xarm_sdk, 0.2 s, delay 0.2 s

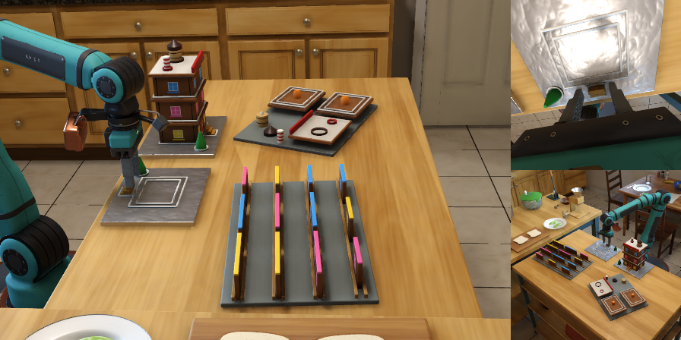R 408 -45 915, 0 0 -100, 27 -96 0, 47. Base. Camera 1120 -1228 1597, -30 84 -45, 95 31 -5
arm.set_servo_cartesian([408.3, -45.3, 914.8, 179.9, 0.1, 15.6])
arm.set_gripper_position(361)
base.move(0.0, 0.0, 0.0)

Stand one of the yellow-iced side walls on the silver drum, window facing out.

arm.set_servo_cartesian([514.9, -27.3, 939.3, 180.0, 0.4, 46.9])
base.move(-0.1, 0.0, 0.0)
